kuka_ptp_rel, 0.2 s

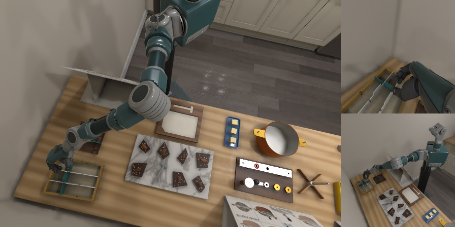R joints 107 40 115 89 -40 -20 -43, 197 -795 101, 33 -33 -88, -59 -80 8, 13, tips 15 32 124, 24 60 125, 6 61 125, -10 40 66, -21 39 60. Torso joints 754. Base. Camera 491 -525 935, -23 28 -93, 64 76 7

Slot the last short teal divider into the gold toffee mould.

PTP_REL {A1 -2.81, A2 0.29, A3 -2.28, A4 4.25, A5 3.02, A6 -13.11, A7 -6.27}
GRIP(12.8)
SET_torso({t1 -1.1})
